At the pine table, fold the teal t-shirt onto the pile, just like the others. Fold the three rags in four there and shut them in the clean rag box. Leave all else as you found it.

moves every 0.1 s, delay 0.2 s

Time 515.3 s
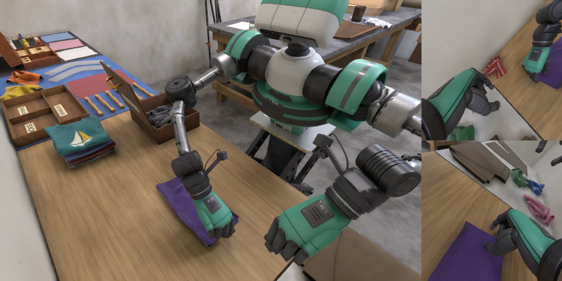C539 R509651339503600504567501425020t515522624i515572625m507543574r490540566l479539560e473598437 L536608306492600503593507537020t515477625i515429626m506456574r490460566l479461560e642581333

R500501500
hold
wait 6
R500500501
R500501501
R500503501
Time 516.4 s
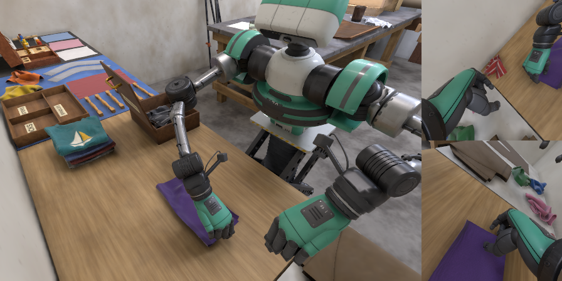C539 R509653339503600505566502425020t515522624i515572625m507543574r490540566l479539560e474599436 L536608306492600503593507537020t515477625i515429626m506456574r490460566l479461560e642581333

R500503500
R500503500
R501503500
R501504501
R500504501i499500500
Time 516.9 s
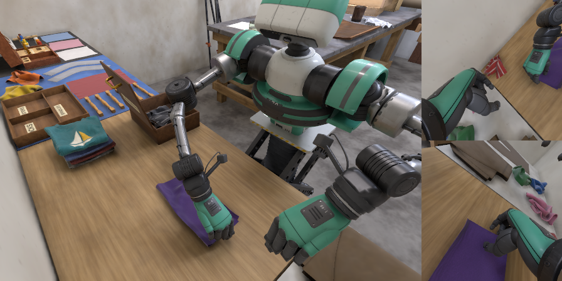C539 R508654340503600505566502425020t515522624i516571625m507543574r490540566l479539560e474599437 L536608306492600503593507537020t515477625i515429626m506456574r490460566l479461560e642581333

R500504501
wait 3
Ri500501501
hold
hold
Ri500502500
hold
R500504501501500500500
hold
R500504501500500499500
R500504501499500499500i499502500
hold
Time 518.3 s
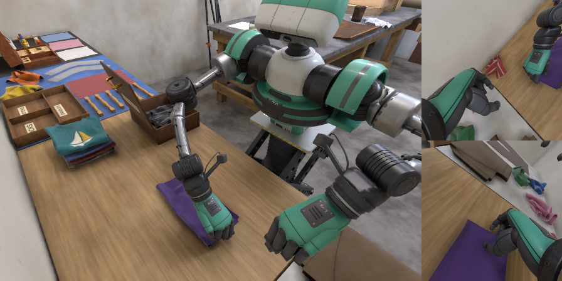C539 R509654340503600504566501425020t515522624i515571625m507543574r490540566l479539560e474600437 L536608306492600503593507537020t515477625i515429626m506456574r490460566l479461560e642581333

R500503501
hold
Rt501501500
Ri500500501
hold
Ri501499500
Ri501498500
Rt501503500i501495499
Rt501509499i501489498m500500498r500500498l500500498
